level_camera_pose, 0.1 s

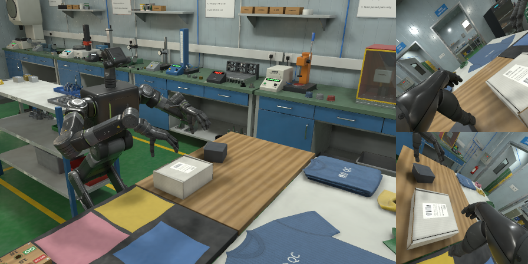R -149 618 1342, 17 99 4, 95 -17 25, 90, tips 15 -5 124, 21 100 125, 4 99 125, -13 99 122, -28 100 105. L 7 627 1638, 32 89 -33, -63 46 63, 91, tips 15 6 124, 21 -100 126, 4 -99 125, -13 -99 122, -28 -99 105. Base. Camera 1659, 0 36 93, 100 -1 0
R463654586517599504595483525090t500500500i500500500m500500500r500500500l500500500 L502657660532589467437546563091t500500500i500500500m500500500r500500500l500500500 B500500500

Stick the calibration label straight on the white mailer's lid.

done
